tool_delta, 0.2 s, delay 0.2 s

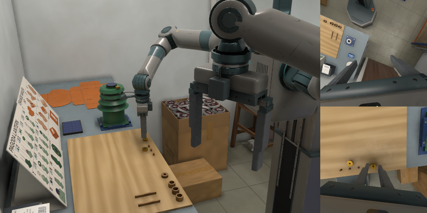R -92 720 1433, 0 100 0, -2 0 100, 36. L 122 332 576, 0 100 0, 75 0 -66, 128. Base. Camera 770, -1 38 93, 100 2 0

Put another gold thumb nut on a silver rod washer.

R501500525 L500500500500500500500 B500500500
